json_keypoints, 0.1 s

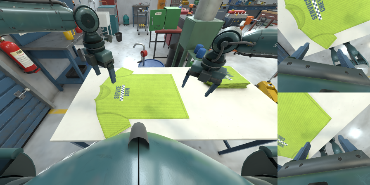R 409 -263 1081, 0 0 -100, -56 -83 0, 93. L 447 153 1126, 0 0 -100, -57 -82 0, 93. Base. Head 0 48. Camera 108 0 1391, 67 0 -74, 0 -100 0
{"right": {"points": [409.2, -263.0, 1201.2, 440.4, -216.1, 1081.1, 377.1, -309.7, 1081.2]}, "left": {"points": [447.8, 152.8, 1246.0, 415.3, 106.0, 1126.3, 479.2, 199.2, 1125.8]}, "base": [0.0, 0.0, 0.000], "head": [-0.001, 0.839]}

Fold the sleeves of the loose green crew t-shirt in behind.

{"right": {"points": [422.1, -271.1, 1170.2, 458.2, -229.8, 1050.1, 385.3, -312.1, 1050.2]}, "left": {"points": [455.8, 171.7, 1209.0, 418.5, 130.6, 1089.2, 492.0, 212.5, 1088.8]}, "base": [-0.1, 0.0, 0.000]}
